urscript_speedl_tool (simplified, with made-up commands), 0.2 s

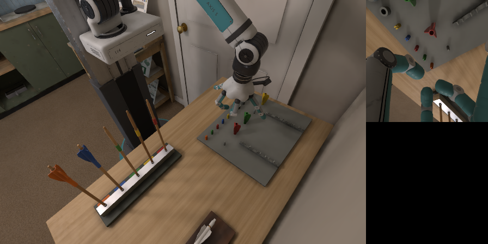R 128 529 500, -11 99 9, -71 -2 -71, 23, tips 0 -20 132, 111 -36 131, 12 16 132, -12 16 133, -108 -35 134. Base. Camera 718, -9 76 64, 99 11 0

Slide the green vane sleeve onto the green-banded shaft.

speedl(in_tool([0.057, -0.242, 0.116, 0.01, 0.27, -0.03]), a=5)
rq_move(217)
set_thumb([0.000, 0.000, 0.000])
set_index([0.004, -0.002, -0.006])
set_middle([0.000, 0.000, 0.000])
set_ring([0.000, 0.000, 0.000])
set_little([0.000, 0.000, 0.000])
set_base([0.000, 0.000, 0.00])
